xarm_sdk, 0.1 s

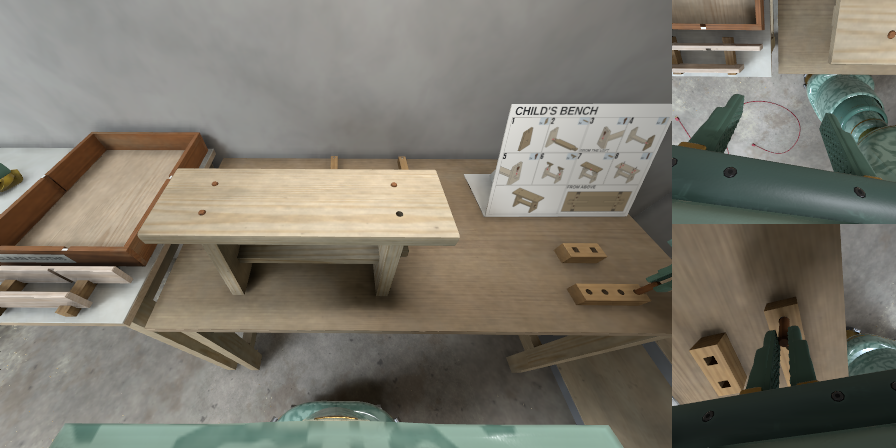R 380 -684 840, 1 1 -100, -100 2 -1, 10. L 368 404 1161, 1 0 -100, -22 -97 0, 77. Base. Head 0 52. Camera 157 0 1327, 61 0 -79, 0 -100 0
right.set_servo_cartesian([380.1, -684.2, 840.5, -179.3, 0.4, -90.9])
right.set_gripper_position(80)
left.set_servo_cartesian([368.4, 404.2, 1161.2, -180.0, -0.9, -12.9])
left.set_gripper_position(595)
base.move(0.0, 0.0, 0.0)
head.move(0.1, 52.0)

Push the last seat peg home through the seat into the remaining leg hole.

right.set_servo_cartesian([380.4, -679.9, 877.4, -179.3, 0.5, -90.9])
right.set_gripper_position(0)
left.set_servo_cartesian([368.2, 404.5, 1161.2, -179.9, -0.9, -12.9])
base.move(0.0, 0.1, 0.0)
